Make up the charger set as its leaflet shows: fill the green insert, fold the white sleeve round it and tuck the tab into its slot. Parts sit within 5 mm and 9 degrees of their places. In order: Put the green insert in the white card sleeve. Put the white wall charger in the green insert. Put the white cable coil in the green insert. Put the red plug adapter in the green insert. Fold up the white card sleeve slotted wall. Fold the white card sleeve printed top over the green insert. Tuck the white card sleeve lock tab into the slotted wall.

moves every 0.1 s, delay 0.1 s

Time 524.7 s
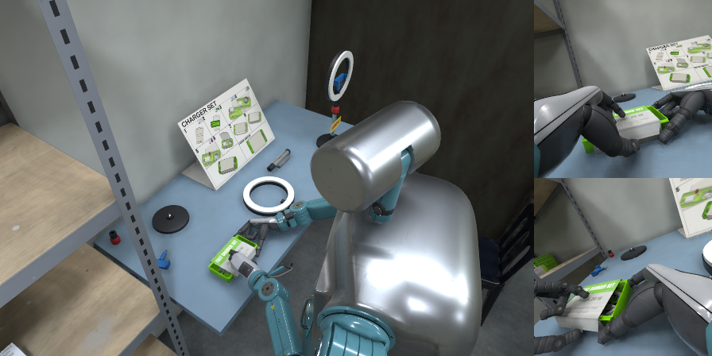C542 R479758450447539424418500557062t516495625i516600626m506545563e586708461 L476752432488572568583545467031t514485624i515422625m507456574e516720321

hold
hold
hold
L498500501e493499500
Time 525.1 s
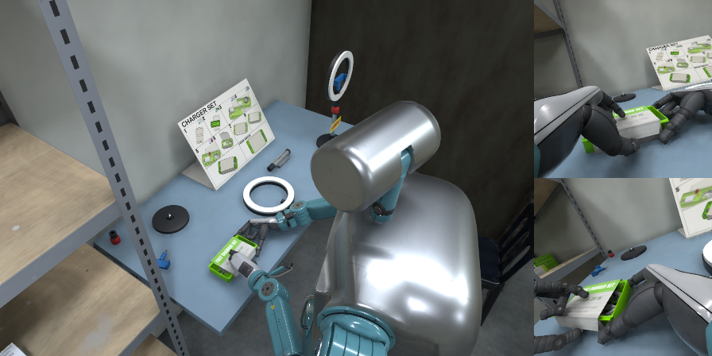C542 R479758450447539424418500557062t516495625i516600626m506545563e586708461 L476752432488572568583545467031t515485624i515422625m507456574e516720321

L496500502500500499500e489498501
L495500503e489498502
L495500502e491498502
L497500501e494499501
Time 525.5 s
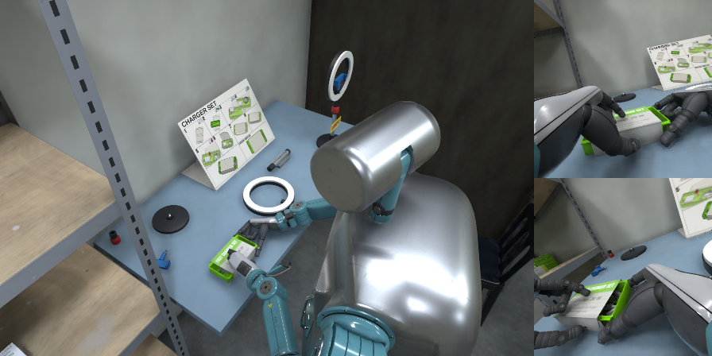C542 R479758450447539424418500557062t516495625i516600626m506545563e586709461 L475752433488572568583545467031t515485624i515422625m507456574e513720321

hold
Lt500496501
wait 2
L500501501500499502500
L500502500501499505500
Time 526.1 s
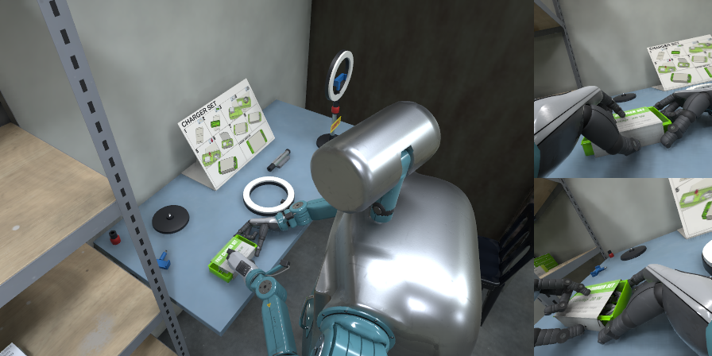C542 R478758450447539425418500557062t516495625i516600626m506545563e586709461 L475752433488572568583544467032t515486625i515422625m507456574e512719321

L500503500502500506500t500496499
L500503500503500506500e502500500
Lt500496499
hold
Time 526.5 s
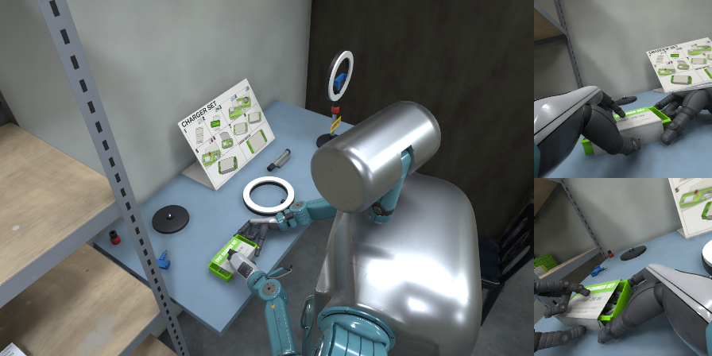C542 R478758450447539425418500557062t516496625i516600626m506545563e586709461 L475753433483570570580551468031t516485625i515422625m507456574e514720321

L499501501
hold
hold
L499502501500500502500
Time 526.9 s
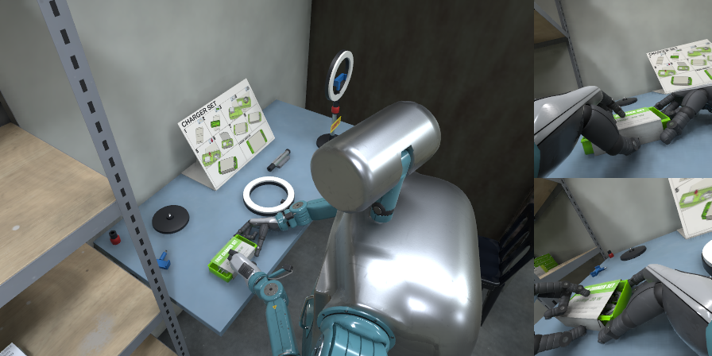C542 R478758450447539425418500558062t516496625i516600626m506545563e586709461 L475753433482569570579552469030t516484624i515422625m507456574e513720321

L499503501501500503500
Rt496509501 L499502501501500501500
L498501501500500499500t498498500
L497500502499500498500t498499500
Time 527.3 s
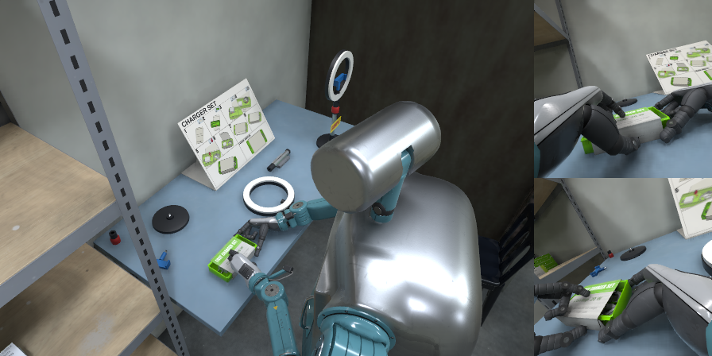C542 R478758450447539425418499558061t516496625i516600626m506545563e586709460 L475753433482568571579553469029t516483624i515422625m507456574e514720321

Ri501489502 L497500502499500498500
Lt498499500
hold
hold
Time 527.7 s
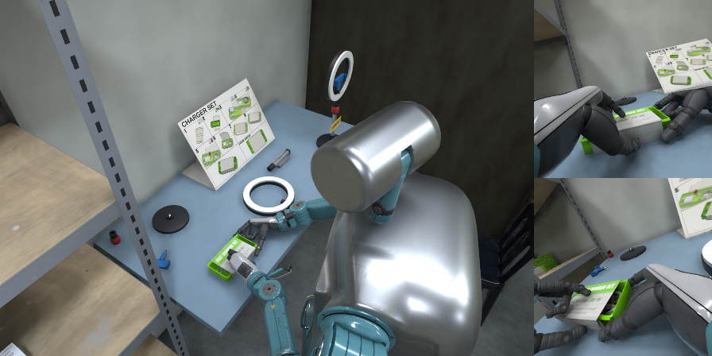C542 R478758451447539425418500558060t516497625i516599626m506545563e586709461 L475753434484570570580551468031t516485624i515422625m507456574e513719321

Lt498498500
L498501501500499500500
L498502501499499498500
L498502501498500497500t498498500
L497503501498500496500
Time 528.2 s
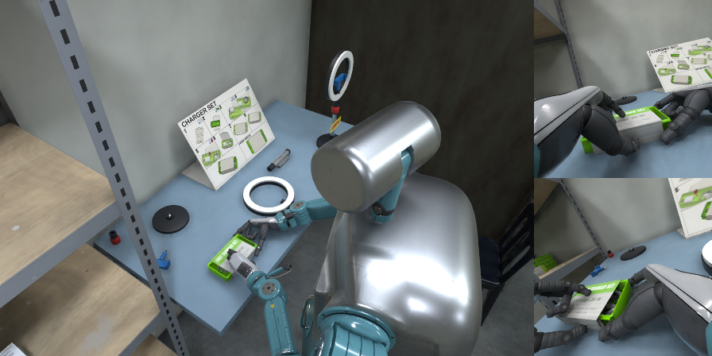C542 R478758451447539425418500557060t516497625i516600625m506545563e586709461 L474753434485570569581549468031t515484624i515422625m507456574e513719322

L497503500498500496500
L498504500498499496500i500501500
L498505500498499496500
L498506500498500495500
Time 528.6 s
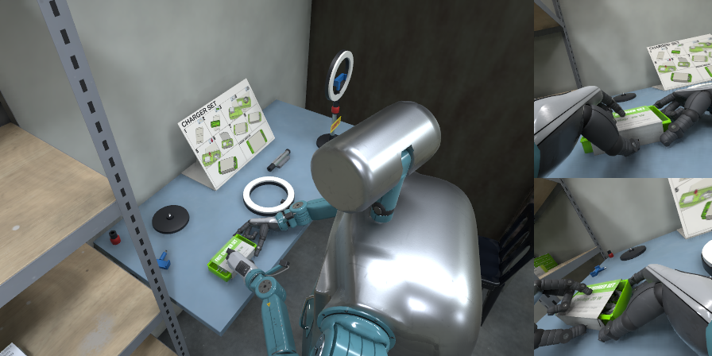C542 R478758451447539425418500558060t516497625i516600625m506545563e586709461 L474753434488572568583544467033t514485624i516420625m507456574e511719322

L498506499498500495500t501496500i500504500
L499506499t502491499i500509499m500500498
Lt502486498i500515498m500500497
Lt502483497i500518497m500500497
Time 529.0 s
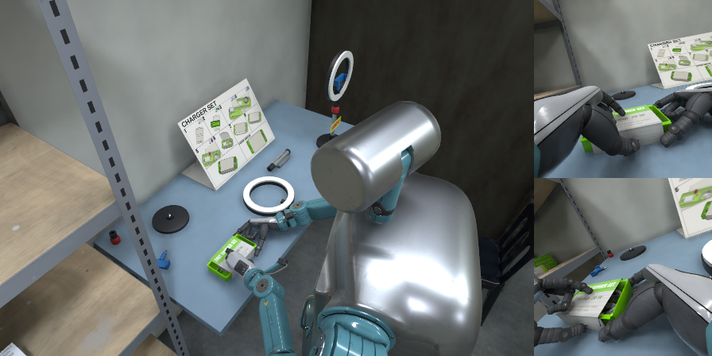C542 R478758451447539425418500558060t516497626i516600625m506545563e586709461 L474753434491573567585541467032t514485624i516419625m507456573e510719322

L499507500t502485498i500516498m500500497
L499507500498500498500t502487498i500513499m500500497
Lt502492499i500509500m500500497
Rt495507501i501489503 L499508500499500501500t501494500i499507500m500500497
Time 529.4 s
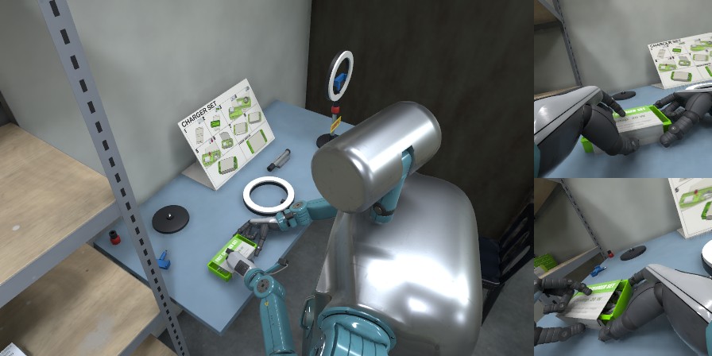C542 R479758450447539425418500557060t516498626i516600625m506545563e586709461 L474753434491573567585541467030t514483624i516421625m507456569e510719322

L499509500500500503500t501496500i499505500m500500497
L500510500500500504500t500497500i499504500
L500510500500500504500t500497500i499503500m500500501e502500502
L500509500500499502500m500500502e499500501
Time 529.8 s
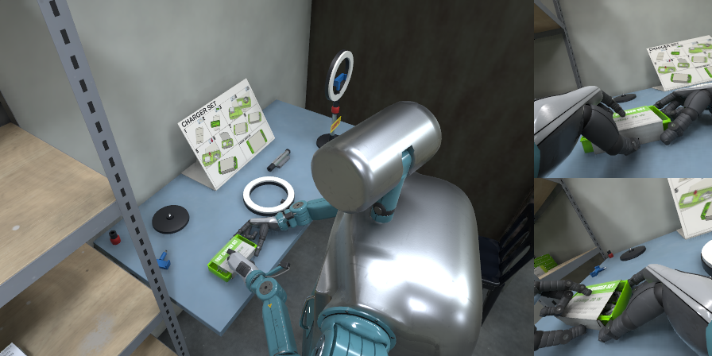C542 R478758451447539425418500558061t516497626i516600626m506545563e586709461 L474753433487571569582547467031t515484624i516420626m507456566e512719322

Lt500496499i500506499e499500502
Lt500495499i500507499
Lm500500499
L498507500499500499500i500508500m500500498
L499508500498500498500
